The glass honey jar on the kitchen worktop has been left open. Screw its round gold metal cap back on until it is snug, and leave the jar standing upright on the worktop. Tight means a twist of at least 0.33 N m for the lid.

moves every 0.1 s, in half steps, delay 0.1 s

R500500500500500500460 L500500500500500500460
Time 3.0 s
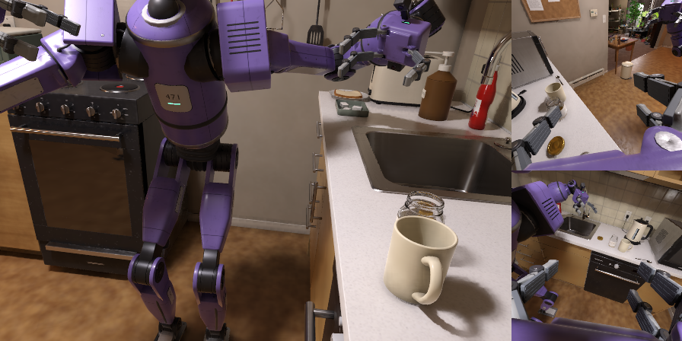C525 R423518410592540503503500400128e336566439 L560531436439539431423487562128e568544548

R517506498500502500460 L504502498509494500460
R542516493499504503460 L506508494521486500460
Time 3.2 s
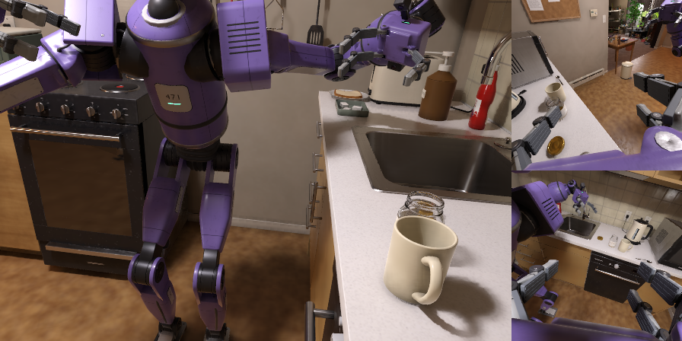C525 R423518410592540502503500400128e336566439 L560531436439539431422486561128e568544549

R568528488499508507500 L509514491534474500500
R591538483499512507461 L513518486545464498460e495410512
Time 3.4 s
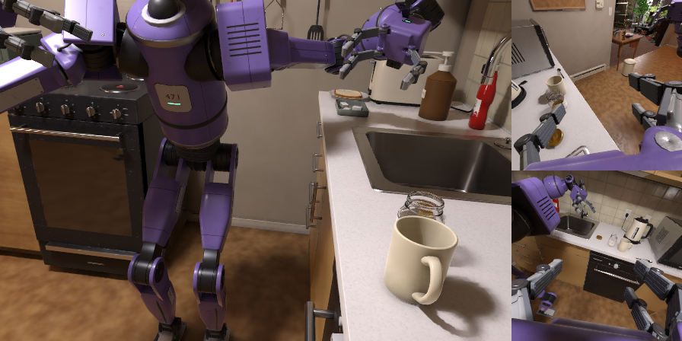C525 R429521409591542501501500400110e337566438 L561532435444546431418480554108e568539550

R602542483498512505500 L516520484547456499500e502432499
R607544483498512505500 L516520484545450498500e506448490
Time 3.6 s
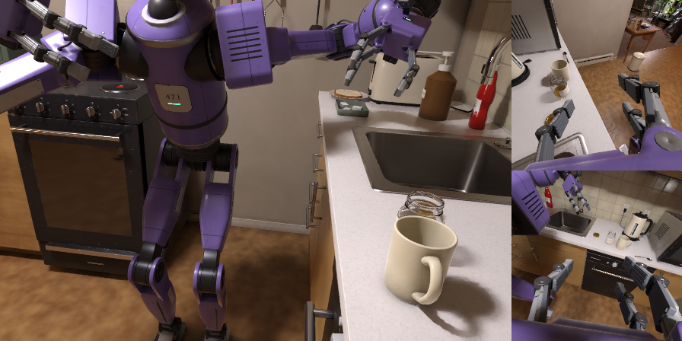C525 R440525408589545497497499400082e339565435 L562534434454559433411472536088e567528551

R609542482499514507500e550498454 L518520483540446499500e509460484
R609542482498514505500e560498451 L518520483536444499500e514468476
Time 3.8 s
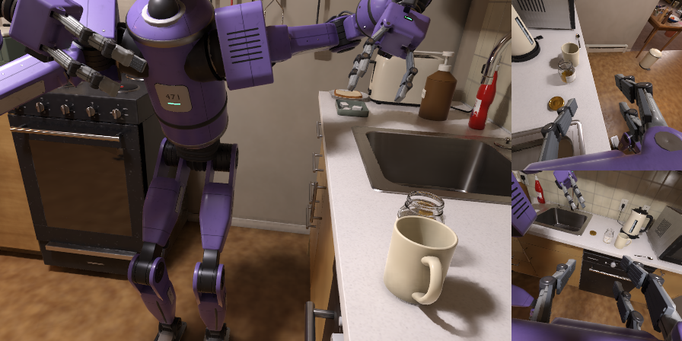C525 R452530406588547493492499400079e344565430 L564536432468570437406468513077e568522550

R608542480498514505500e566500453 L518522483530440497500e514474472
R606542481498514505500 L520522482525438496500e522480465
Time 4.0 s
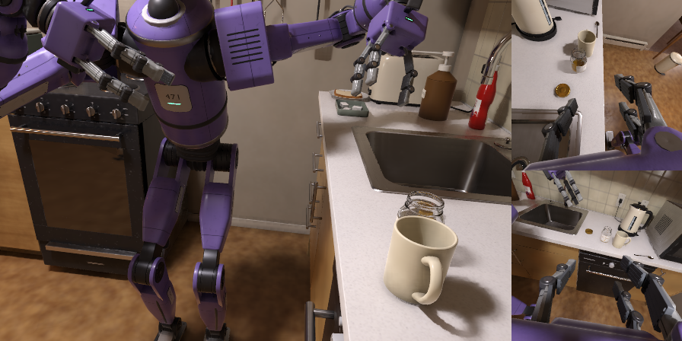C525 R464535404586549488488498401079e351564425 L566539430482578441406469488077e570518547

R607542483497514504500 L520522482520436496500e528488455
R607542483497514504500 L522526481516434496500e533498448
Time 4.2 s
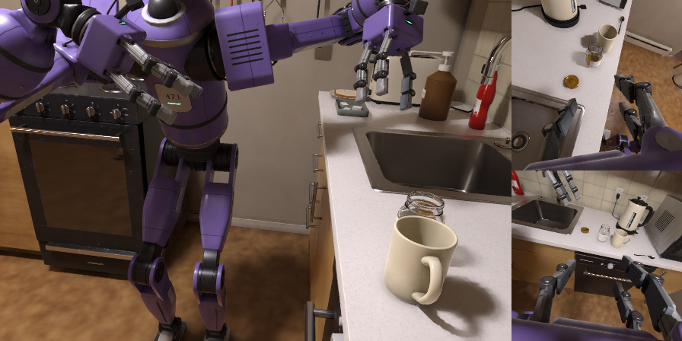C525 R476539402585551484483497402079e359564419 L569541428497584446411473463077e572516543

R609542482497512504500 L523526479509434495500e536508437
R609542482497512504500 L522528477504434495500e539518429
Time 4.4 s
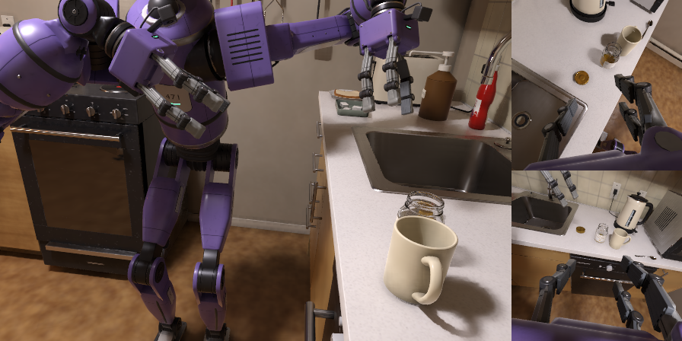C525 R491545400582552479477496403079e373565413 L572545425515587453427477435077e578516534

R609542482499512503500 L523532476502432495500e540524419
R609542482499512503500 L527536474498432496500e532510421
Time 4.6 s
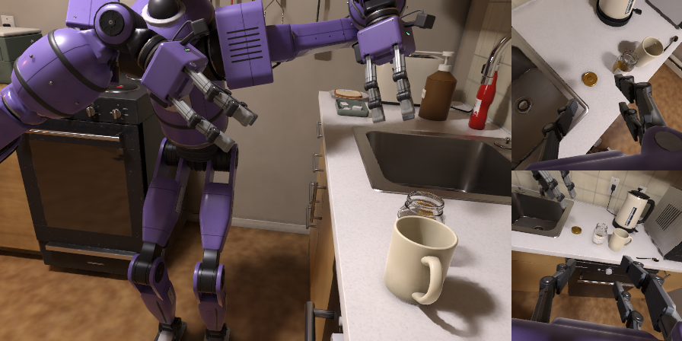C525 R500549398581553476474496403079e379565412 L574547423525587457441479422077e580517530

R609540482498510501500 L531542469492434502500
R609540482497510499500 L534552466490436510500
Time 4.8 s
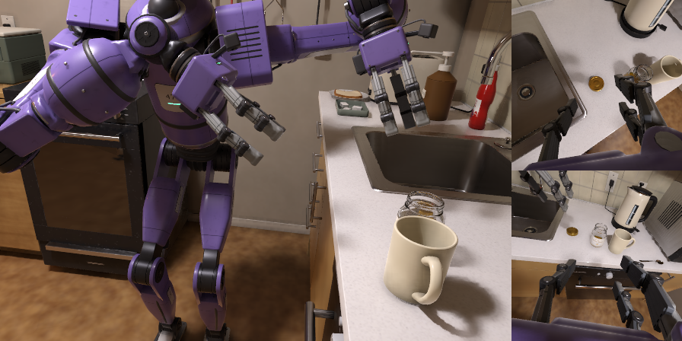C525 R512554396579554473471495404079e390566410 L577551420536586464463478410077e584519521

R608542480497510495500 L534562466493444524500
R607544478497508490500 L534568466495456541500
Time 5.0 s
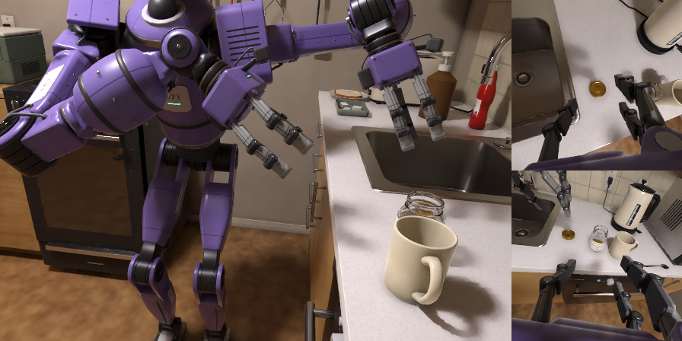C525 R524558395579554470468494406079e400567409 L581557416540587469486473405077e586517514

R599546478497508481500 L528564471500460546500
R592546477496508472500 L517554482505462543500
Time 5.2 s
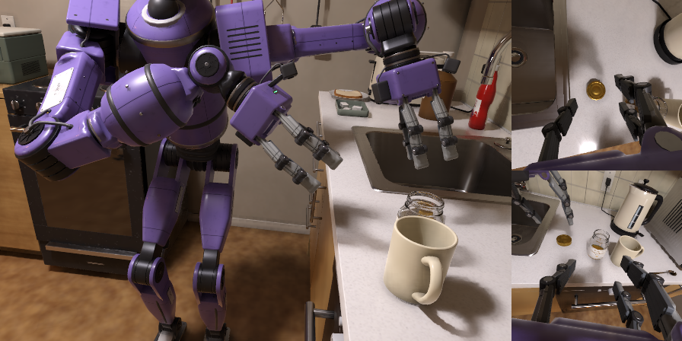C525 R536563392580550467465495406079e409569411 L584565413529592474507471405077e587518511

R573540479495508471500 L508538489507466530500e504496470
R550532484494508476500 L504522495509470516500e503488471
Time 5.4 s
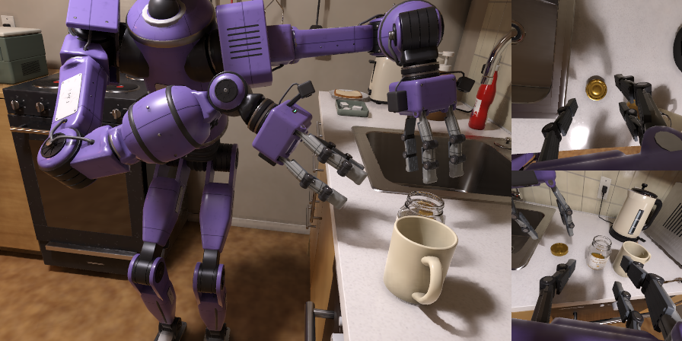C525 R547569389585539464461499408079e418579418 L586571410518597481528477407077e588519505

R527520490497506486500 L502512499506480506500e501490486
R509508495499502494500
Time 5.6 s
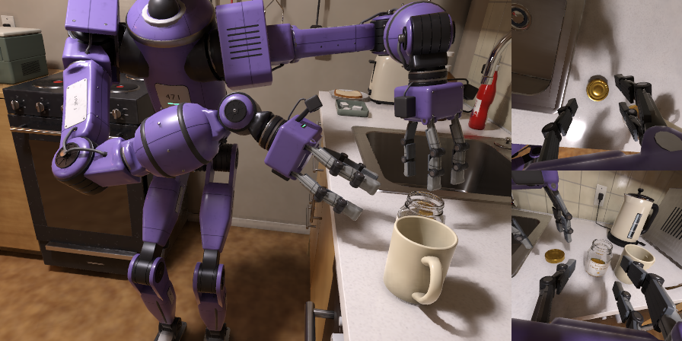C525 R551571388586533462459500409079e420583421 L586573410516598485536480409077e588517503

hold
hold
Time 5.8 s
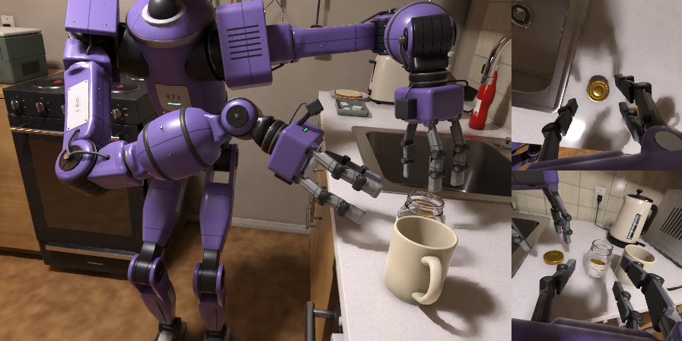C525 R551571388586532462459500409079e420583421 L586573410516598485536480409077e588517503

R500500500
L501500502
R505504497499500498500 L501500502501500502500
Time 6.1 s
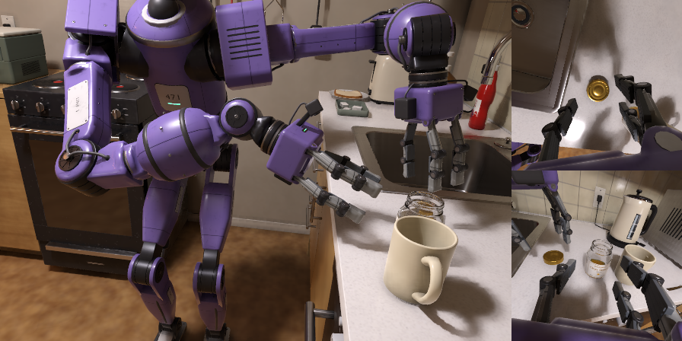C525 R551571388586532461459500409079e420583421 L586573410516598485536480409077e588517503

R521516484499500494500 L501506497505500504500
R539530472498500492500 L503512494507500508500
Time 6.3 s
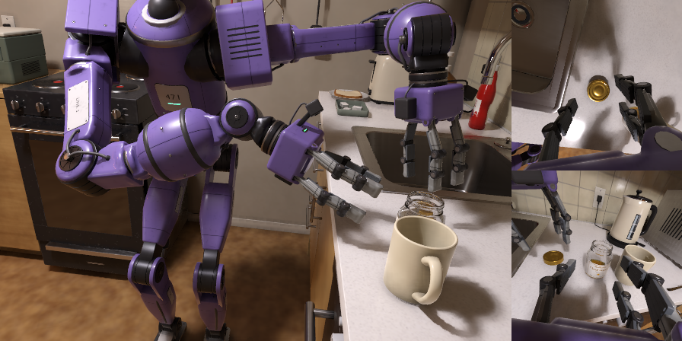C525 R552572387587531461459500409079e421584422 L586573411515598486537481409077e588517502

R548538467495500491500 L504520491510500510500
R548536472495500491500 L504526491512500514500
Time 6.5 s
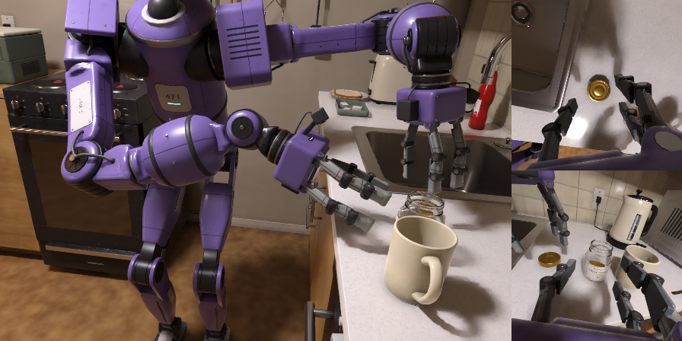C525 R557575384588528461459500409079e425585424 L587574410512599489537485408077e588517499

R542528477496502493500 L504530491512500514500
R536518483497502495500 L506534490511500512500
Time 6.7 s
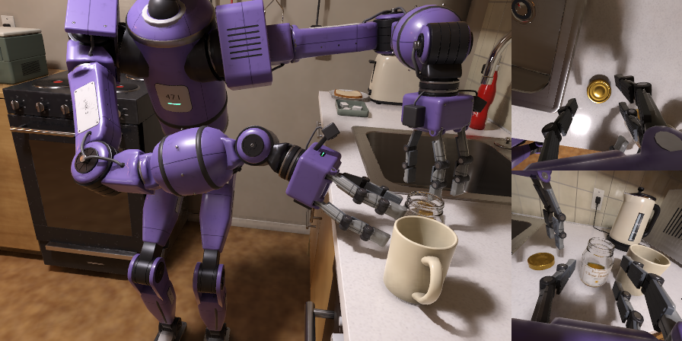C525 R561578381589525461460500409079e427585425 L587577409508599493538491408077e588517497

R530510488 L505536493509500509500
R527506490 L503532496506500506500
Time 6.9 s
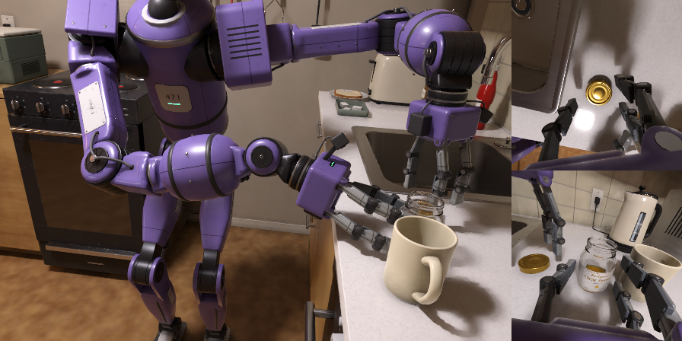C525 R565581380589523460459500409079e431585426 L588581408503600498538497408077e588516494

R520502491 L499522498
R515500494 L500512500
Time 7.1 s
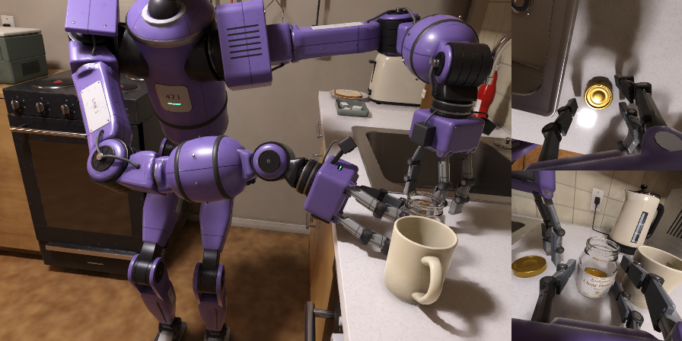C525 R569581378589523460459500409079e435583427 L588585407500600500538500408077e588516491

hold
L500502500
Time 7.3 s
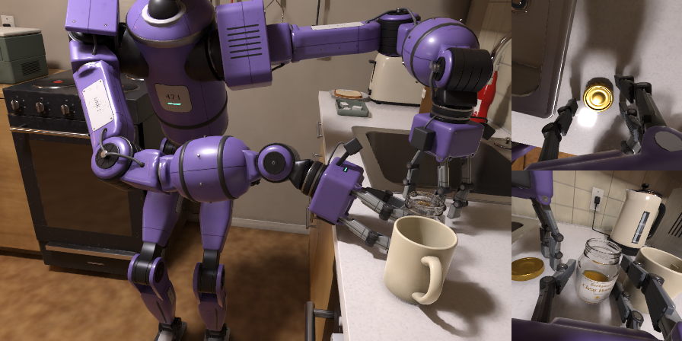C525 R570581378589523460459500409079e436582427 L588586407500600500538500407077e588516491

hold
R499500498500500500476 L500500500500500500465
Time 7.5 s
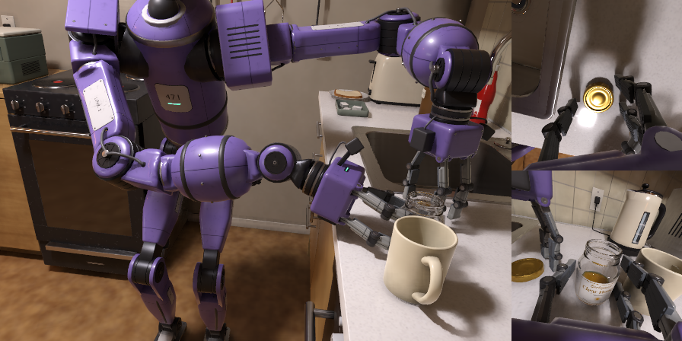C525 R570581378589523460459500409079e436582427 L588586407500600500538500407077e589516491

hold
hold
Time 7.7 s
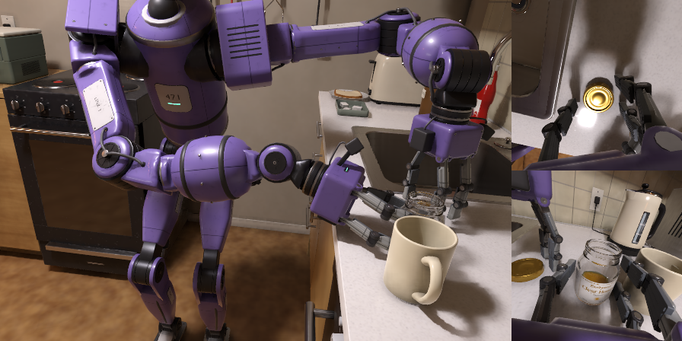C525 R570581377589523460459500409079e436582427 L588586407500600500538500407077e589516491

hold
hold
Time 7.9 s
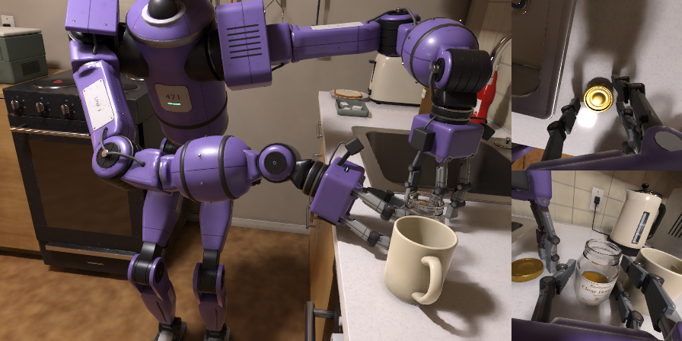C525 R570581377589523460459500409077e436582427 L588586407500600500538500407058e589516491

hold
hold
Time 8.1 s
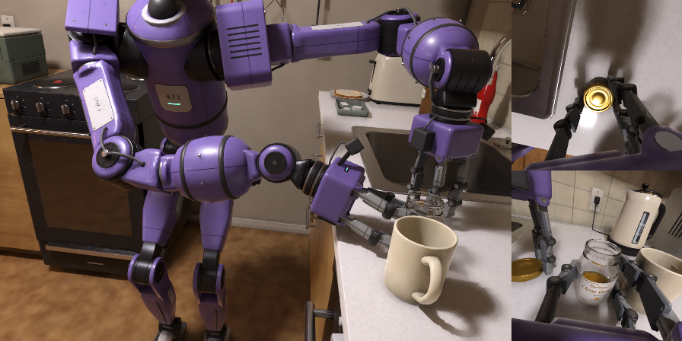C525 R570581377589523460459500409067e436582427 L588586407500600500538500407053e589516491

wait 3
R494488506500496500500e487488484 L497474499500498500500
R484476513500492500500 L496446497500494500500
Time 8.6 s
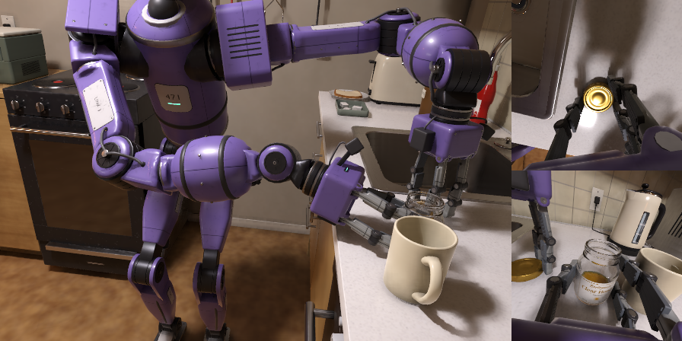C525 R570581377589523460459500409067e436582427 L588586407500600500538500407052e589516491

R472476524502484499500 L490420494500490500500
R464488531500480500500 L482404487500490500500
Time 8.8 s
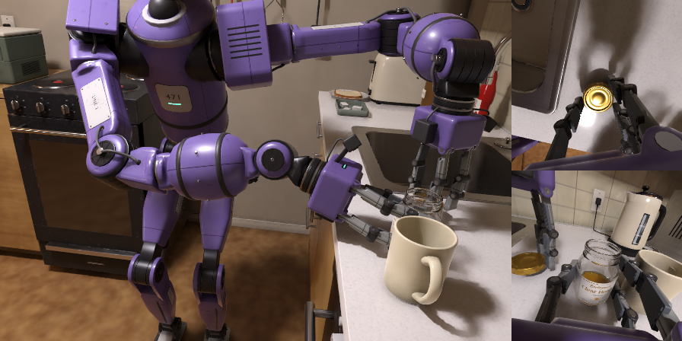C525 R569579379590523462461500408067e433581424 L588580407500600500540500408052e588516492

R465504528500480500500 L467406472502488499500
R474514523499484498500 L450420459503486501500
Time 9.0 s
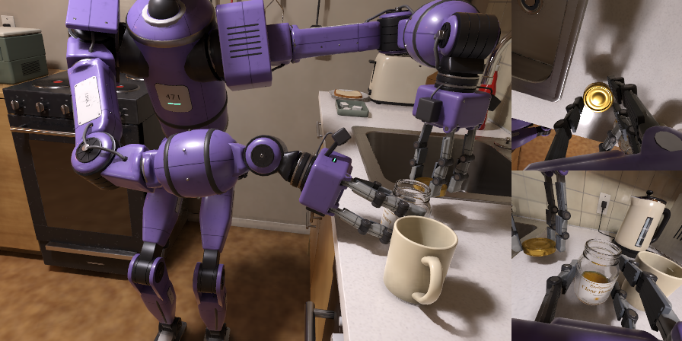C525 R564578383593523470470500405067e424578419 L585567405500600499545499411052e588515488

R484516513 L435444447503484501500
R494514506502496499500 L425464441500484500500
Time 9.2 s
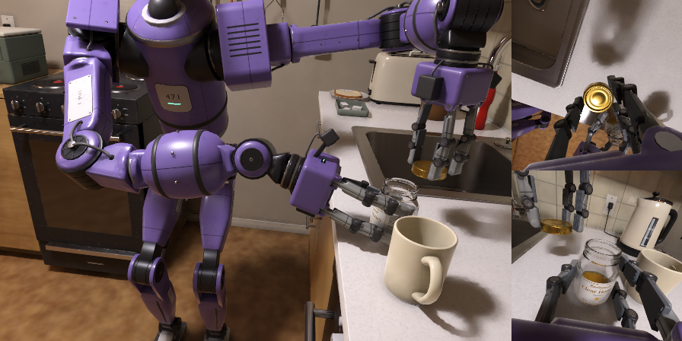C525 R562580385594523474474500403067e422578418 L581561401500600500549500413052e588514484

L427480442500486500500
L436492448500488500500
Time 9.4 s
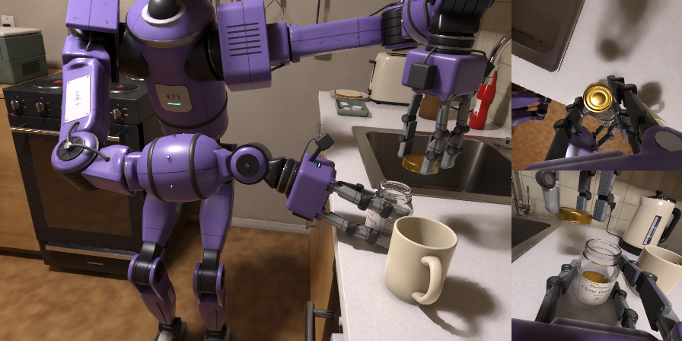C525 R561581385594522476475500403067e421578418 L573556395500600500554500416052e586511476

L452502462498492501500
L471504475498494501500
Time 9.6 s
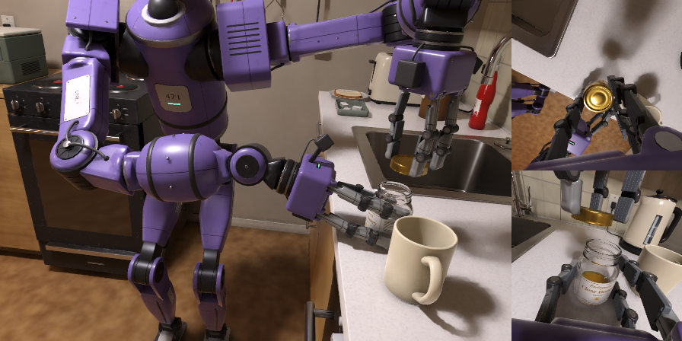C525 R561581385595522476476500403067e421577417 L565555389500600501558500418052e584509469

L487502489
hold
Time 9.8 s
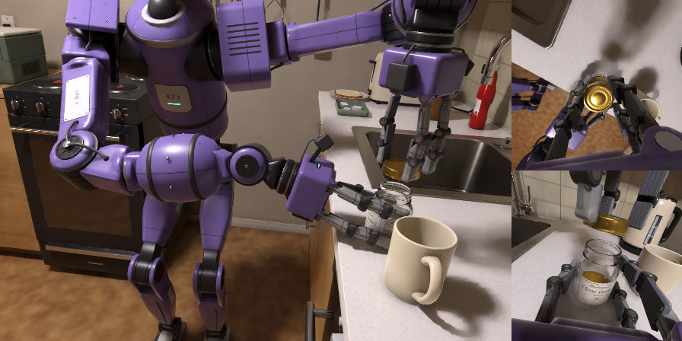C525 R561581385594522476476500403067e420577417 L562556386500600500560500420052e583508466

R500500500500500500500 L500500500
hold
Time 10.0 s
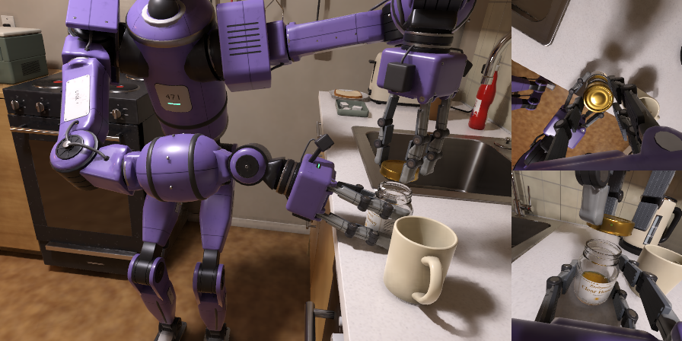C525 R561581385594522476475500403067e420577417 L561556385500600500560500420052e583508466

L500502500
L500508500
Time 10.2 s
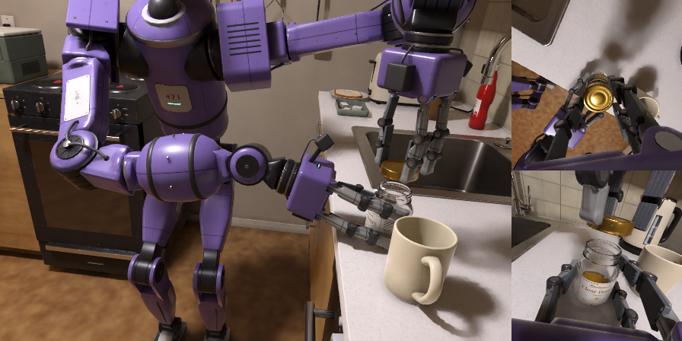C525 R561581385594523476476500403067e420577417 L561556385500600500560500420052e583508466

L500516500
L501518502
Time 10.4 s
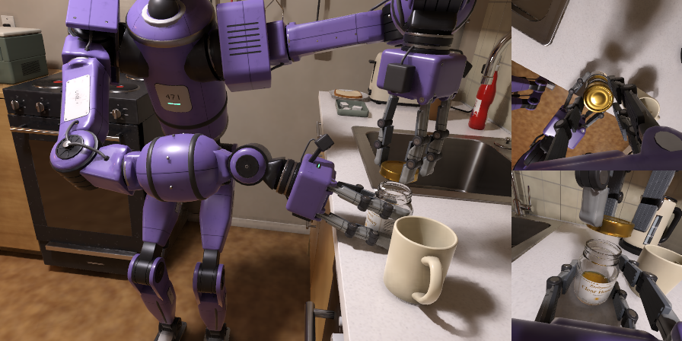C525 R561581385594523476476500403067e420577417 L561557385500600500560500420052e583508466

L501518502
L500514500
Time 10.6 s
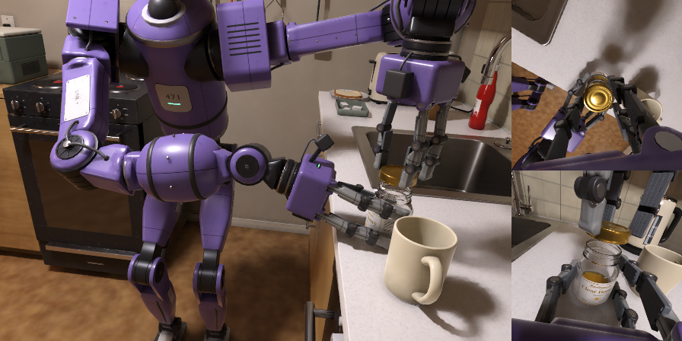C525 R561581385594523476476500403067e420577417 L561559386500600500560500420052e583508466

L499508498
L500504500
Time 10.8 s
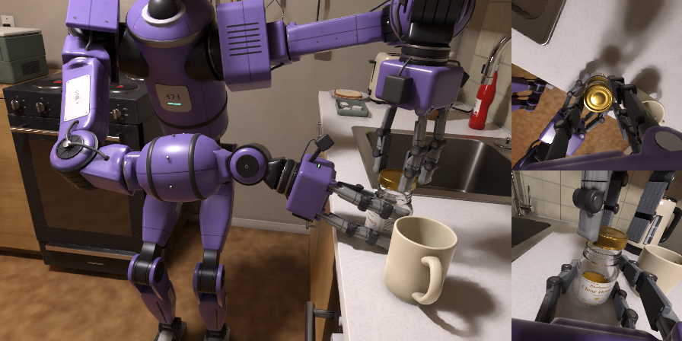C525 R561581385594523476476500403067e420577417 L561560386500600500560500420052e584508466

hold
hold
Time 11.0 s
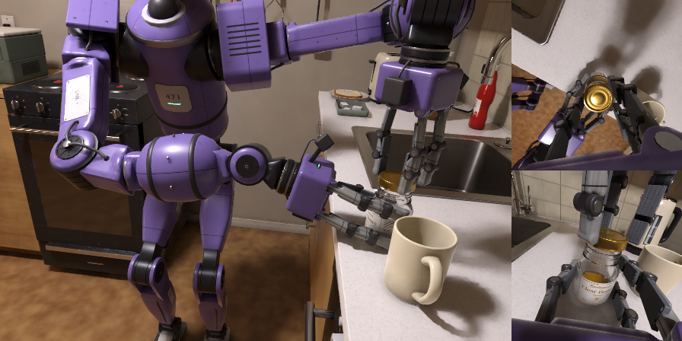C525 R561581385594523476476500403067e420577417 L561561386500600500560500420052e584508466

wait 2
L500502500
L499506498
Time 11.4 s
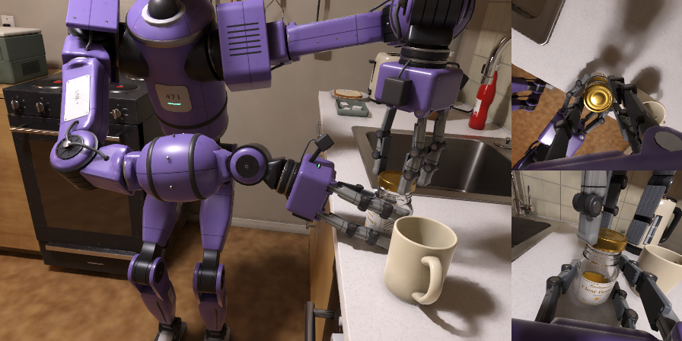C525 R561581385594523476476500403067e420577417 L561561386500600500560500420052e584508467

L500508500
L500510500
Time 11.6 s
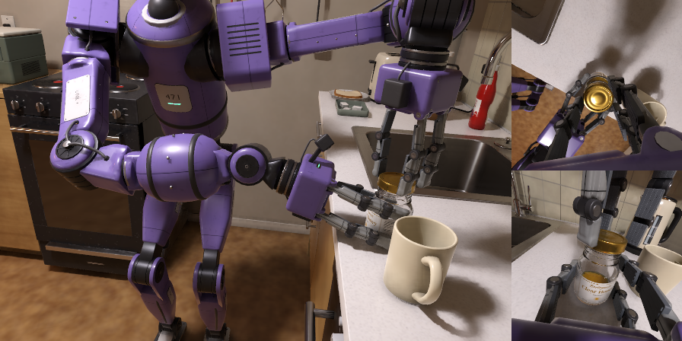C525 R561581385594523476476500403067e420577417 L561562385500600500560500420052e584508466

L500510500
L500508500
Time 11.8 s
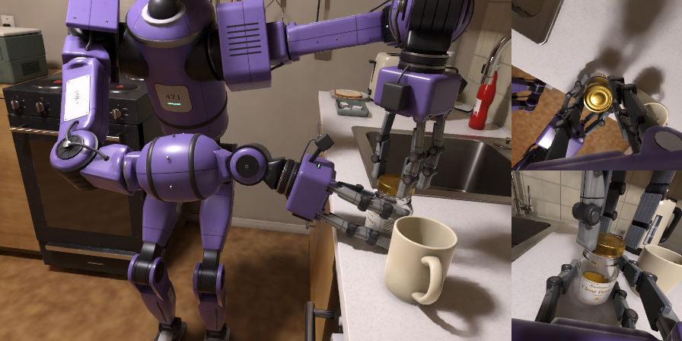C525 R561581385594523476476500403067e420577417 L561563386500600500560500420052e584509467

L500508500
L500506500
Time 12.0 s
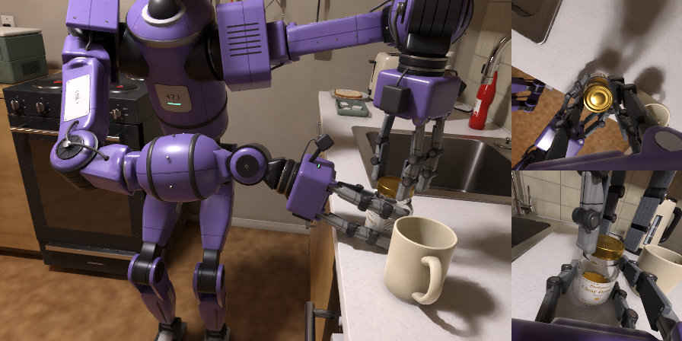C525 R561581385594523476476500403067e420577417 L561564386500600500560500420052e584509467

hold
R500500500 L500502500
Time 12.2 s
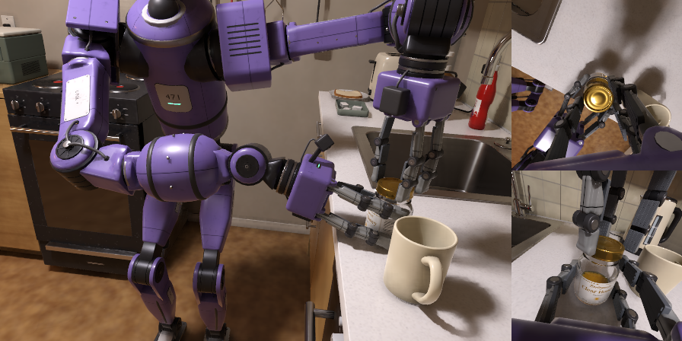C525 R561581385594523476476500403067e420577417 L561564386500600500560500420052e584509467

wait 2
L500504500500514500500
L502506499500542500500
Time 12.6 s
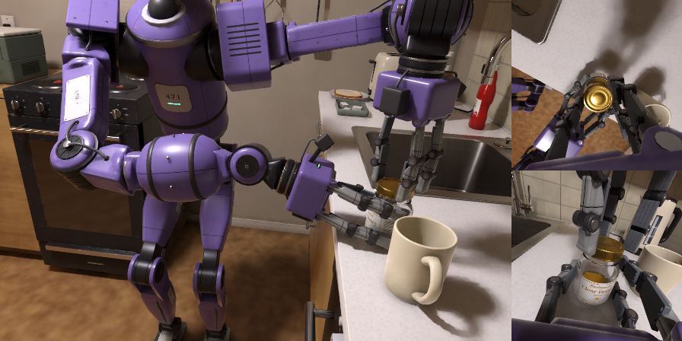C525 R561581385594523476476500403067e421577417 L561564386500600500559500419052e584509467

L502508499500566500500
L503508501500580500500
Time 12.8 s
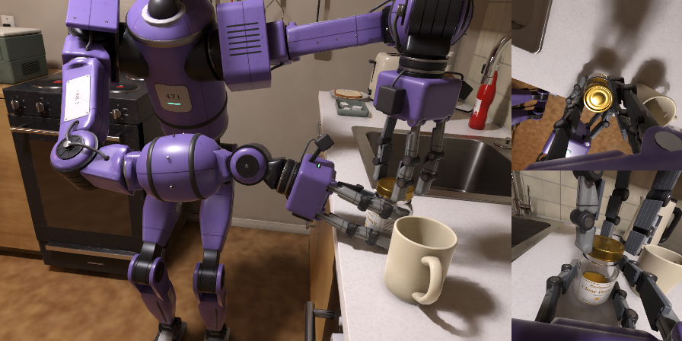C525 R561581385594523476475500403067e421578417 L562564386500600500542500409052e584509466

L502508499500588500500
L502506499500592500500
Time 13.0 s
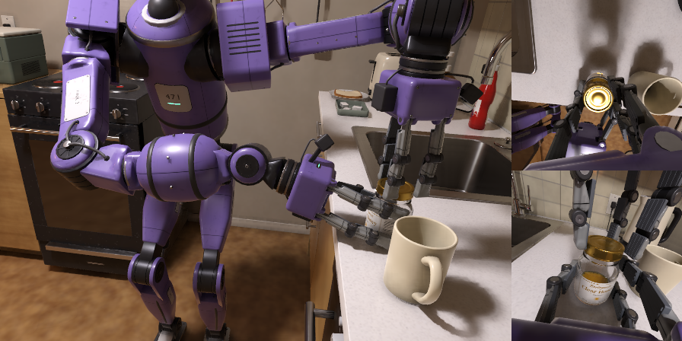C525 R561581385594523476475500403067e421578417 L562564386500600500511500401052e584509467

L502506499498592501500
L502506499498590501500
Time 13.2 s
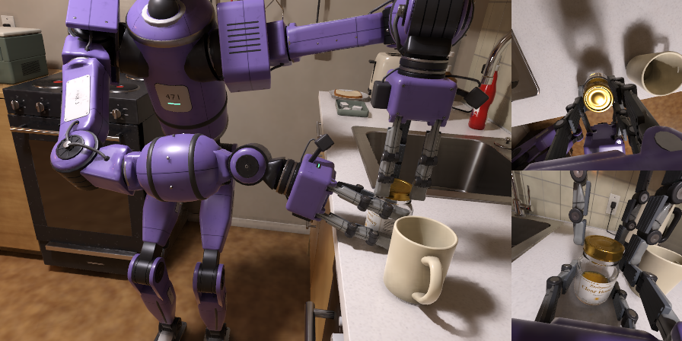C525 R561581385594522476475500403067e421578418 L562564386500600500477500403052e584509466

L502508499500590500500
L501508497500592500500
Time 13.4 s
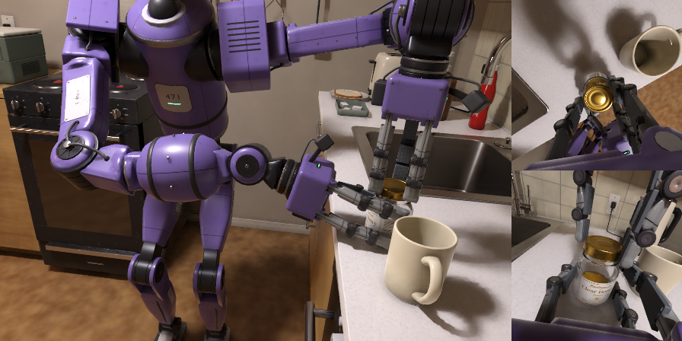C525 R561581385594522476475500403067e421578418 L562564386500600500445500416052e584510467

L501506497500592500500
L501506497500590500500
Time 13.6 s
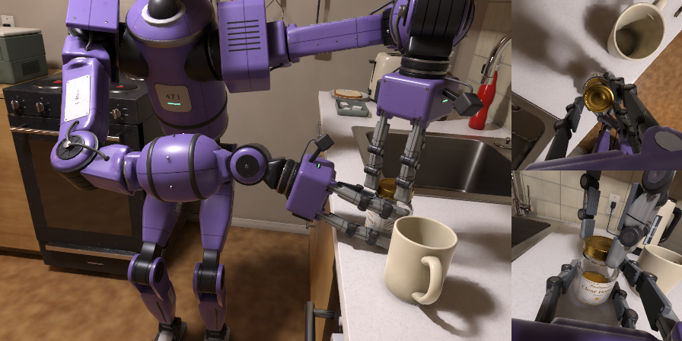C525 R561581385594522476475500403067e421578418 L562564385500600500420500440052e584510466

L501508497498590501500
L499508498500592500500
